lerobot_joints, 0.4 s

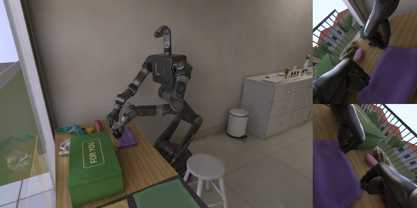R joints 43 5 -54 73 16 -63 32, 545 37 754, 1 0 -100, 94 35 0, 0, tips 14 42 125, 21 52 126, 4 50 125, -13 51 122, -28 53 110. L joints 39 26 -36 73 52 -59 -21, 569 177 754, 0 0 -100, -76 65 0, 0, tips 13 -41 124, 22 -49 125, 4 -50 126, -13 -50 122, -28 -53 109. Torso joints 297. Base. Camera 1001 1274 1419, -53 -77 -35, -82 57 -1
{"right_j1.pos": 42.8, "right_j2.pos": 4.8, "right_j3.pos": -54.3, "right_j4.pos": 73.5, "right_j5.pos": 15.6, "right_j6.pos": -63.4, "right_j7.pos": 32.3, "right_grip.pos": 0, "right_thumb_x.pos": 14.4, "right_thumb_y.pos": 42.4, "right_thumb_z.pos": 124.6, "right_index_x.pos": 21.2, "right_index_y.pos": 52.1, "right_index_z.pos": 125.9, "right_middle_x.pos": 3.8, "right_middle_y.pos": 49.7, "right_middle_z.pos": 125.3, "right_ring_x.pos": -12.6, "right_ring_y.pos": 50.8, "right_ring_z.pos": 122.0, "right_little_x.pos": -28.0, "right_little_y.pos": 52.6, "right_little_z.pos": 109.6, "left_j1.pos": 39.0, "left_j2.pos": 26.3, "left_j3.pos": -36.1, "left_j4.pos": 73.5, "left_j5.pos": 52.2, "left_j6.pos": -58.6, "left_j7.pos": -21.3, "left_grip.pos": 0, "left_thumb_x.pos": 13.3, "left_thumb_y.pos": -40.8, "left_thumb_z.pos": 124.3, "left_index_x.pos": 22.0, "left_index_y.pos": -49.2, "left_index_z.pos": 125.3, "left_middle_x.pos": 3.9, "left_middle_y.pos": -50.4, "left_middle_z.pos": 125.5, "left_ring_x.pos": -12.8, "left_ring_y.pos": -50.4, "left_ring_z.pos": 122.0, "left_little_x.pos": -27.9, "left_little_y.pos": -53.0, "left_little_z.pos": 109.0, "t1.pos": 297.3, "forward.pos": 0.0, "left.pos": 0.0, "turn_left.pos": 0.0}

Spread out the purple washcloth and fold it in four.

{"right_j1.pos": 43.2, "right_j2.pos": 5.6, "right_j3.pos": -54.6, "right_j4.pos": 73.4, "right_j5.pos": 18.3, "right_j6.pos": -62.0, "right_j7.pos": 28.8, "right_grip.pos": 0, "right_thumb_x.pos": 14.6, "right_thumb_y.pos": 42.2, "right_thumb_z.pos": 124.0, "right_index_x.pos": 21.2, "right_index_y.pos": 52.6, "right_index_z.pos": 125.4, "right_middle_x.pos": 3.8, "right_middle_y.pos": 52.6, "right_middle_z.pos": 125.2, "right_ring_x.pos": -12.6, "right_ring_y.pos": 53.4, "right_ring_z.pos": 122.0, "right_little_x.pos": -27.6, "right_little_y.pos": 55.6, "right_little_z.pos": 109.6, "left_j1.pos": 39.3, "left_j2.pos": 26.4, "left_j3.pos": -36.2, "left_j4.pos": 72.7, "left_j5.pos": 53.8, "left_j6.pos": -58.7, "left_j7.pos": -23.6, "left_grip.pos": 0, "left_thumb_x.pos": 14.3, "left_thumb_y.pos": -40.2, "left_thumb_z.pos": 123.3, "left_index_x.pos": 22.7, "left_index_y.pos": -54.6, "left_index_z.pos": 126.2, "left_middle_x.pos": 3.8, "left_middle_y.pos": -52.2, "left_middle_z.pos": 124.7, "left_ring_x.pos": -12.8, "left_ring_y.pos": -53.4, "left_ring_z.pos": 122.0, "left_little_x.pos": -27.9, "left_little_y.pos": -55.6, "left_little_z.pos": 109.0, "t1.pos": 297.3, "forward.pos": 0.0, "left.pos": 0.0, "turn_left.pos": 0.0}
